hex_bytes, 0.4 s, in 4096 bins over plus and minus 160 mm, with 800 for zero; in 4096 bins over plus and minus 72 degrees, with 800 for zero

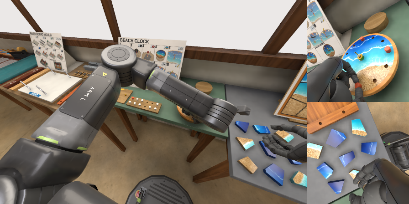R 382 353 147, -6 61 79, 4 79 -61, 20, tips 15 30 125, 21 65 125, 4 65 125, -13 65 121, -27 67 109. L 156 428 266, -1 100 5, 9 5 -100, 3, tips 18 -33 106, 18 -58 108, 7 -45 63, -10 -43 56, -22 -42 51. Base. Camera 1252, -5 75 66, 100 7 0

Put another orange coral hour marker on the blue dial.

800800800800800800C928008008008008008008008008008008008008008008007FA8017F3800800800EA57FF82F7FC8007DB800800800800800800800800800800800800800
